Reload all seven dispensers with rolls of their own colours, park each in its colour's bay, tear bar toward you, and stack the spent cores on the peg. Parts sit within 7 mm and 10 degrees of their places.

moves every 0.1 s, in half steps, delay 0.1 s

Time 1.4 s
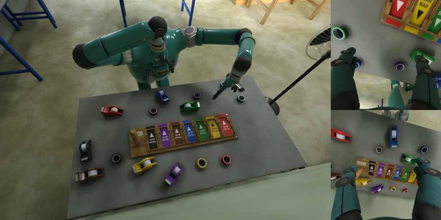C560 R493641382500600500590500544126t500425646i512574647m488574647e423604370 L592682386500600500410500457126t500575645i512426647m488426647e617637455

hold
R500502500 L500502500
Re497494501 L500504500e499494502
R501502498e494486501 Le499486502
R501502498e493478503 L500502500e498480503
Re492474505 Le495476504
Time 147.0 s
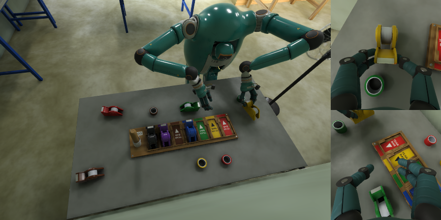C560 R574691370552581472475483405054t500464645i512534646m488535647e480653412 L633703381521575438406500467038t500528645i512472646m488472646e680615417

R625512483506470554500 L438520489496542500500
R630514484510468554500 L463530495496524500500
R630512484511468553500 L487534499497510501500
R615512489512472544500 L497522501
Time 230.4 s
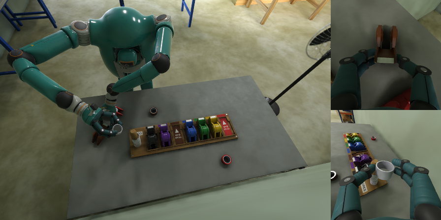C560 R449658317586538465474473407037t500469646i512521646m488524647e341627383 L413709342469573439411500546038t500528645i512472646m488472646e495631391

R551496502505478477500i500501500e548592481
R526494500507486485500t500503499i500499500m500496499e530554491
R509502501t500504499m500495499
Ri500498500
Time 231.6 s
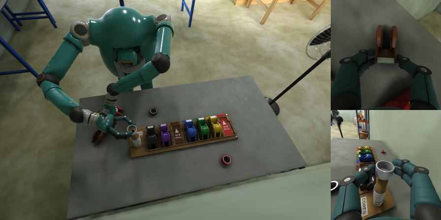C560 R461666318595523481486477404037t500469646i512522646m488524646e351656380 L413709342469573439411500546038t500528645i512472646m488472646e495631391

R500548500e511546512
R500550500t500501499m500497499
R499552497t500501500m500499500
R501548498t500499500m500501500
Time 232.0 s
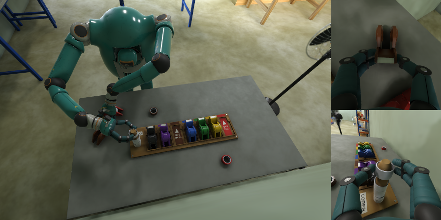C560 R461677318595523481486477404038t500469646i512522646m488524647e353666382 L413709342469573439411500546038t500528645i512472646m488472646e495631391

R500532500t500498500i500501500m500502500
Rt500497500i500503500m500504500
R500500500t500496500i500504500m500505500
Rt500495500i500510500m500509500
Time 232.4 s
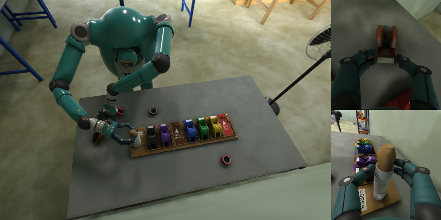C560 R461684318596522481486477404043t500466646i512525647m488527647e355670384 L413709342469573439411500546038t500528645i512472646m488472646e495631391

Rt500498500i500509500
hold
R498500499
R483496504 L503486499
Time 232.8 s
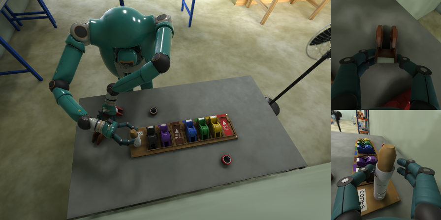C560 R461684318595523481486477404054t500463646i512534647m488534647e355670384 L413709342469573439411500546038t500528645i512472646m488472646e495631391

R464488508i500501500 L503466499
R450474511505502496500 L509436501500502500500
R448464514513506494500t500498500i500503500m500502500 L519416508500506500500
R467444514529512488500t500493500i500507500m500507500 L534400510500508500500e546416513
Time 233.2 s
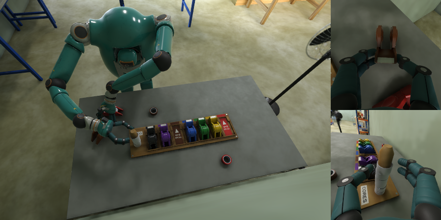C560 R454681319596522480485479403054t500464646i512535647m488535647e349669386 L414702343468573440411500547038t500528645i512472646m488472646e498626391

R494426513545518482500i500507500 L541392514503508499500
R510412511556520477500 L552392519503510499500
R512406510561520473500 L562398521503512499500
R514404511563518469500 L578412527501514498500e591432547
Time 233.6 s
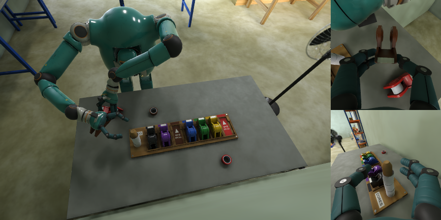C560 R451665322595517474472511405067t500457646i512541647m488541647e340659387 L423679346465574442415500552038t500528645i512472646m488472646e510608395

R514404511561518468500 L591434533501514498500e600446555
R514404511561516465500 L604458539502512501500e608466561
R513404513562514464500 L611480541502510501500e611484567
R515410517563512465500 L615494544500510500500e611498575
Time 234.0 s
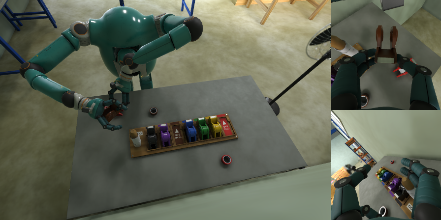C560 R454641324594507466470564430068t500457646i512542647m488541647e337637385 L445664355459574447421500561038t500528645i512472646m488472646e538596411

R518406524562510466500 L615494544500512500500e605500587
R525426535566508469500 L616504545503512499500e598512592
R531426548567508470500 L616500545500510500500e592514605
R537446564571508475500 L615504544500510500500e585520612
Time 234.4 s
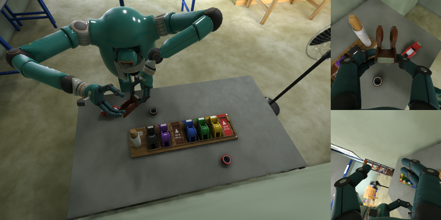C560 R459622330592502460486595472068t500457646i512542647m488541647e338616386 L470663365454574451426500568038t500528645i512472646m488472646e560597432

R540454581574508479500 L615502544500512500500
R548472595574508486500 L613514542500512500500
R553494606572508492500 L611530541500512500500
R554508611568508499500 L604544539498512499500
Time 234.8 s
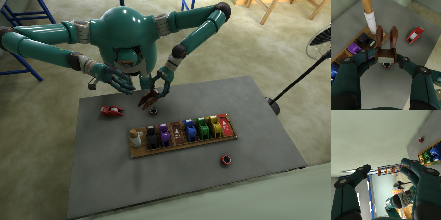C560 R468614349589512457500596527068t500457646i512542647m488541647e345594391 L495665375450574455432499574038t500528645i512472646m488472646e574605457

R552520610562510504500 L593556534498512499500
R551534609562512507500e571424520 L571554527500510500500
R548548605564518508500 L547540519500506500500
R544560593564526511500 L523522508
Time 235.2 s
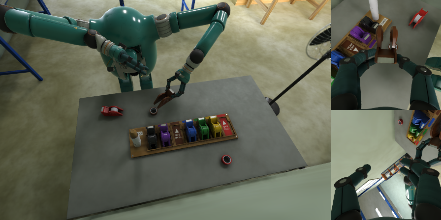C560 R479620373585534460503573568068t500457646i512542647m488541647e360578395 L512676381446573458438500578038t500528645i512472646m488472646e577610469

R540576578566532512500
R531584558563540510500
R522592540558548509500e596496488
R513600520553552510500e594508487
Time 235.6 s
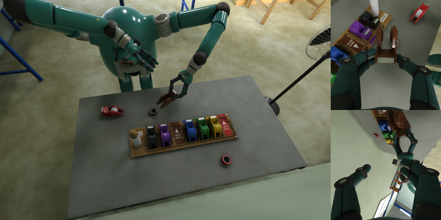C560 R486635387573556461518540590068t500457646i512542647m488541647e376574394 L514678382446573458438500579038t500528645i512472646m488472646e577610469

R507604504547556509500e587522483
R499612487539560506500
R495612475532564506500
R492618468526566505500
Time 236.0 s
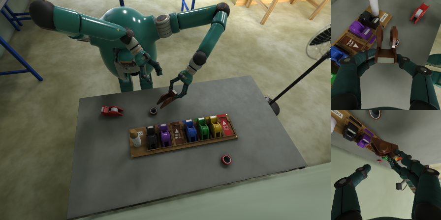C560 R487661388548576457559508580068t500457646i512542647m488541647e400583389 L514678382446573458438500579038t500528645i512472646m488472646e577611470

R490618467519566503500
R490614467516566501500e570570484
R490610467512564500500e567572489
R491588473504552500500e552564493
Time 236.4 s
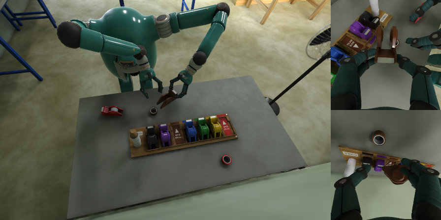C560 R484687380523584451591501543068t500457646i512542647m488541647e415598385 L514678382446573458438500579038t500528645i512472646m488472646e577611470

R495564482503536499500e537550495
R498530489500520500500
hold
hold
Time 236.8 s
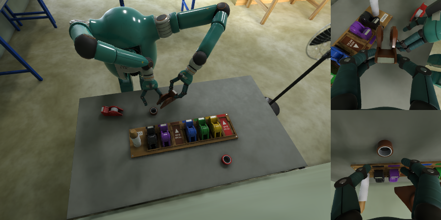C560 R482699377510585448598501520068t500457646i512542647m488541647e421605384 L514678382446573458438500579038t500528645i512472646m488472646e577611470

hold
R500518496
R502538489
R501554487
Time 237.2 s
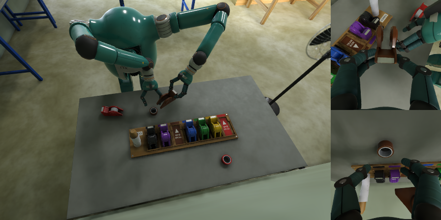C560 R483700377510585448598501520068t500457646i512542647m488541647e421606384 L514678382446573458438500579038t500528645i512472646m488472646e577611469

R503560488t500504500i500496500m500496500
R501554491t500512500i500488500m500488500
R502540494i500488500
R501522498t500511500i500489500m500489500
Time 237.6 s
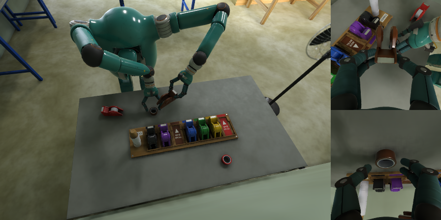C560 R483713374510585448598501520055t500463646i512535647m488535647e424617382 L514678382446573458438500579038t500528645i512472646m488472646e577611469

R500508500t500507498i500495499m500494499
Rt500515496i500490498m500488497
Rt500524492i500484496m500482495
R500498500t500521493i500485496m500483495 L498498499
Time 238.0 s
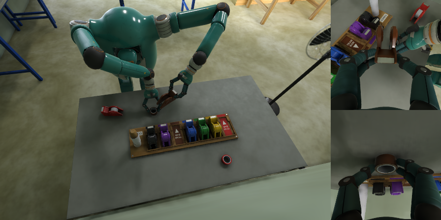C560 R483715374510585448598501520045t500468645i512530646m488531647e424617382 L514678382446573458438500579038t500528645i512472646m488472646e577611469

R500480500t500522493i500484496m500482495 L487486494
R497458501502496501500t500520494e486464503 L473470487500498500500
R483440501506484506500m500483496e468440501 L448452473500496500500
R468432505507470514500i500485497 L426444464500494500500
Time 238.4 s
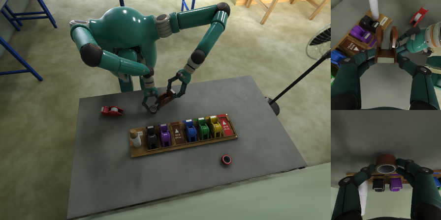C560 R482709374511585449597501523044t500469645i512530646m488531647e422614382 L510673380447573457437500578038t500528645i512472646m488472646e577610468

R448430507512452522500t500519495 L410452456501492498500
R434428507514438526500 L401460450500492500500e462456401
R417434506515432529500 L395476449500492500500
R403442506513430532500 L392488449500492500500
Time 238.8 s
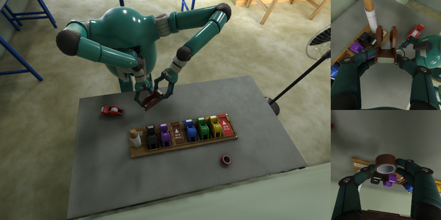C560 R470694376514591462580513559045t500469645i512530646m488531647e407598381 L490664370450574455433500575038t500528645i512472646m488472646e572603450

R394456502508432532500i500486497m500484496 L393498448500492500500
R388470499505434532500t500519495e396468513 L392500446500492500500e416472398
R384478491503436533500e401474520 L392500446499490502500e409478405
R382480483498436532500t500518495e402482522 L393500448499490502500e407488416
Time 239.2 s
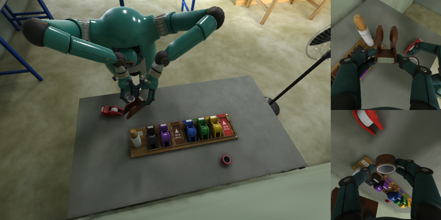C560 R447685376508596473537522590045t500469645i512530647m488531647e382589383 L467663358453574452429500571038t500528645i512472646m488472646e556596427

R382488476495438533500e402494522 L395512449500492500500e405504419
R388488468492438531500e404496531 L398522448500492500500e402512427
R389494459488436530500e409504534 L406548453499490502500
R391496451485436531500e411508538 L417570458497490501500
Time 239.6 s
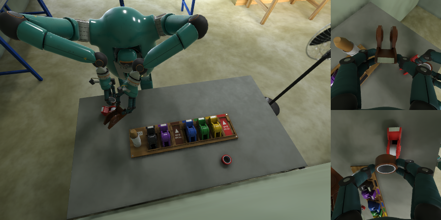C560 R421682370499596470486529595045t500469645i512530647m488531647e360587388 L444667346456574450425500566038t500528645i512472646m488472646e535596409

R399496442480436530500 L434590466499490502500
R408496433476432530500 L448602473499492502500
R423500428474434529500 L461610479500492500500
R435500424471436526500e427544536 L465608484498492499500e455590471
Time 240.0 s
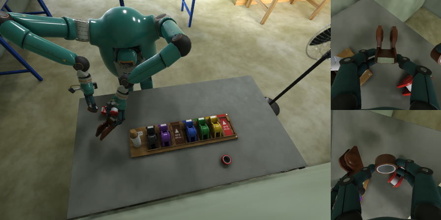C560 R399681357498589455437534570045t500469645i512530647m488531647e340590397 L430687339459574446421500561038t500528645i512472646m488472646e518610396

R449502421469436525500 L474592488497494501500e463576480
R462504423468438524500 L484574492499496502500
R483504427465438520500 L493554496
R499508432465440518500 L500542500
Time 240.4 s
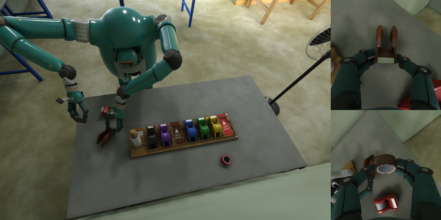C560 R390682339509577437408531525045t500469645i512530647m488531647e327598404 L424705336461573444418500557038t500528645i512472646m488472646e510627391

R511512438466442516500 L502522501
R523514446467444514500 L500508500
R534516455470444514500
R542520468474444511500
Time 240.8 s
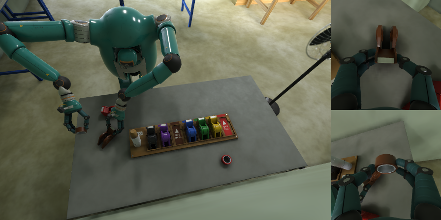C560 R394685325534561428406517471045t500469645i512530647m488531647e325606402 L424709336461573444418500557038t500528645i512472646m488472646e509631391

R551522481476442508500
R553524492480444506500e501544479
R552524500483446504500e499550483
R552522508484450502500e490566489
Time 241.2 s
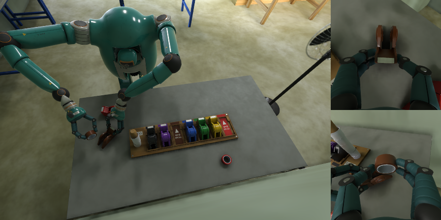C560 R405689323556554437423507437045t500469645i512530647m488531647e325613399 L424709336461573444418500557038t500528645i512472646m488472646e509631391

R538520508486462500500e486570496
R526514505489476498500
R512500500494488498500
R504500500
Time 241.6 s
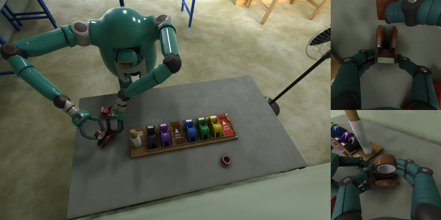C560 R413693325571549449441500419045t500469645i512530647m488531647e323626397 L424709336461573444418500557038t500528645i512473646m488473646e509632391

R503500499498500499500
hold
R500500500
R500500500502500501500
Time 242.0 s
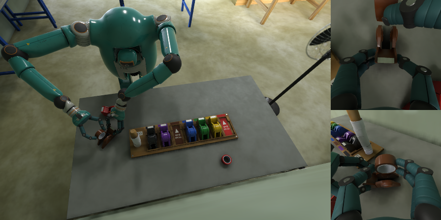C560 R413693325571548449442500419045t500469645i512530647m488531647e323628398 L424709336461573444418500557038t500528645i512473646m488473646e509632391

R502504501506500509500
R504508500511498517500
R504510498515498521500
R503516499519498526500
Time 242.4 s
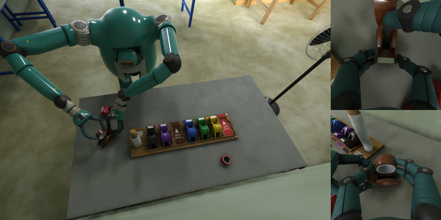C560 R414695325566559454443500418045t500469645i512530647m488531647e330617393 L424709336461573444418500557038t500528645i512473646m488473646e509632391

R501516498519500529500
R499518497513500520500
R498520496
R502518497
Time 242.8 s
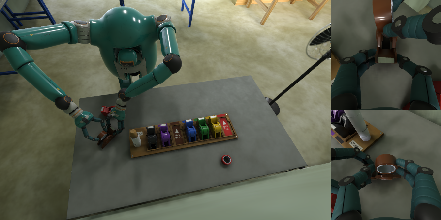C560 R413699325557572460443500418045t500469645i512530647m488531647e341606387 L424709336461573444418500557038t500528645i512473646m488473646e509632391

R510508492
R510510495498500496500
R503512499494500491500
R495516504489500483500
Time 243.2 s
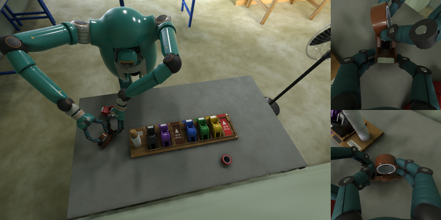C560 R415701324558570459443500418045t500469645i512530647m488531647e341608386 L425709336461573444418500557038t500528645i512472646m488473646e509632391

R492516505485500479500 L498504503
R490516505485500479500
R490514505486500481500
R491512503488500482500t500514497i500489497m500488498
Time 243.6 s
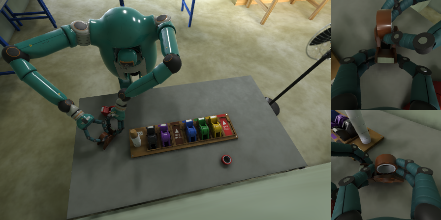C560 R413704326568555452443500418045t500469645i512530647m488530646e327629393 L425709336461573444418500557038t500528645i512472646m488473646e509632391

R492514502t500505499i500496499m500496499
R493518500496502495500t500499500i500501500m500501500
Rt500498500i500502500m500502500
R499506502500500500500t500497500i500503500m500503500
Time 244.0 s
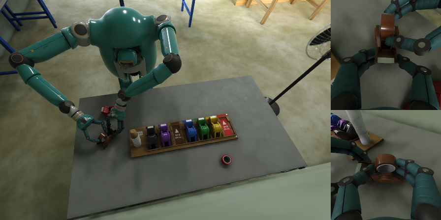C560 R412706326571550450442500418048t500467645i512531647m488532647e323638397 L424709336461573444418500557038t500528645i512473646m488473646e509632391

R500502500i500503500
Rt500498500m500502500
Rt500499500
Ri500501500
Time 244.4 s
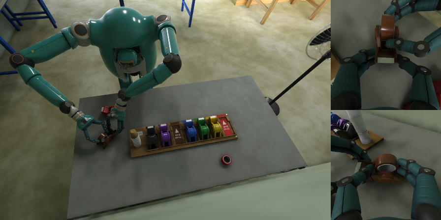C560 R412707326571550450443500418053t500464645i512534647m488534647e323638397 L424709336461573444418500557038t500528645i512473646m488473646e509632391

Ri500501500
R501494498
R503480495
R505468492t500507500i500493500m500493500
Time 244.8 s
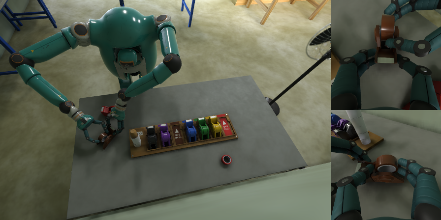C560 R413705325571550450443500418053t500464645i512535647m488535647e323637396 L424709336461573444418500557038t500528645i512473646m488473646e509632391

R503464492t500502500i500498500m500498500
R499472494t500509498i500493499m500493499
Rt500505500i500495500m500495500
R498502499m500495500
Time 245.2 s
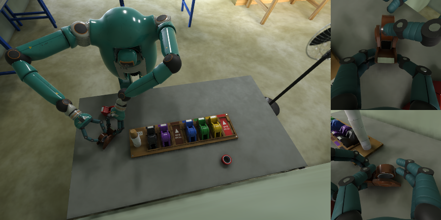C560 R413699324571550450442500418042t500470645i512530646m488530646e323632396 L424709336461573444418500557038t500528645i512473646m488473646e509632391

R500512500t500503501i500496500m500496500
R500516500t500508498i500494499m500493499
R500518500t500501500i500499500m500499500
R500520500t500503499i500498499m500497499
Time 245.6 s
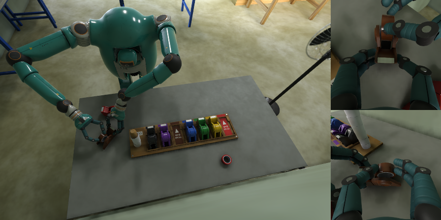C560 R413702324571550450442500418032t500476645i512524646m488526647e323634396 L424709336461573444418500557038t500528645i512473646m488473646e509632391

R500522500i500499500m500496499
R500520500t500501500i500499500m500498500
R500516500m500500501
R501510498t500496501i500503501m500503501
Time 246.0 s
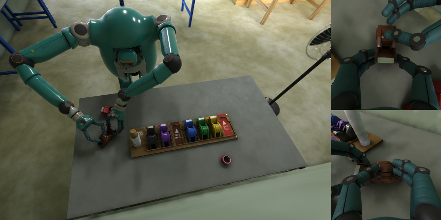C560 R413706324571550450443500418030t500477644i512523646m488524646e324637396 L424709336461573444418500557038t500528645i512473646m488473646e509632391

Rm500502500
hold
hold
hold
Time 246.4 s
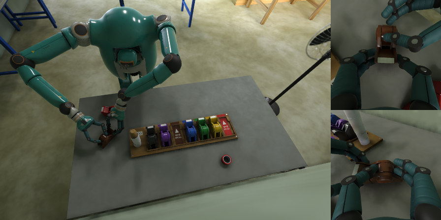C560 R413707324571550450443500418036t500473645i512526647m488526647e324639396 L424709336461573444418500557038t500528645i512473646m488473646e509632391

R493482503
R487460508
R481440514
R480432516 L502500501
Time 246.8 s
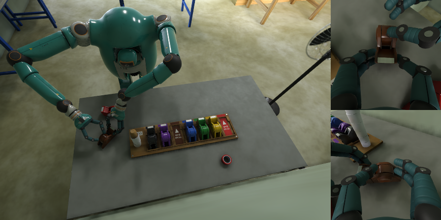C560 R410699326571550450442500418036t500473645i512526647m488526647e321632398 L424709336461573444418500557038t500528645i512473646m488473646e509632391

R481436514t500499500 L503484502
R483450511i500501500 L508462505501498498500
R491472506 L527444520501492498500
L552442538504486498500e547444516
